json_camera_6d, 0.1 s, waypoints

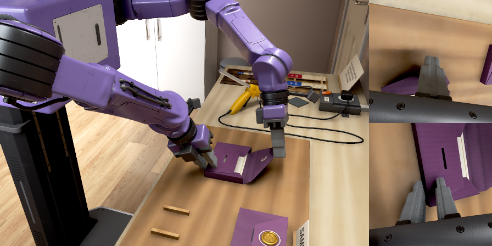R 60 100 850, 47 59 65, 87 -20 -45, 21. L 234 73 823, 13 98 16, -37 20 -91, 0. Base. Camera 551, -2 -87 -50
{"right": {"position": [0.060, 0.100, 0.850], "rotation": [0.133, -0.782, 0.608, 0.870, -0.202, -0.450], "gripper": 0.021}, "left": {"position": [0.234, 0.073, 0.823], "rotation": [0.919, -0.057, -0.391, -0.373, 0.201, -0.906], "gripper": 0.000}, "base": [0.000, 0.000, 0.000]}

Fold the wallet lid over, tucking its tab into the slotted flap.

{"right": {"position": [0.058, 0.104, 0.853], "rotation": [0.140, -0.782, 0.608, 0.873, -0.192, -0.448], "gripper": 0.020}, "left": {"position": [0.166, 0.044, 0.834], "rotation": [0.926, -0.029, -0.376, -0.363, 0.200, -0.910], "gripper": 0.000}, "base": [0.000, 0.000, -0.001]}
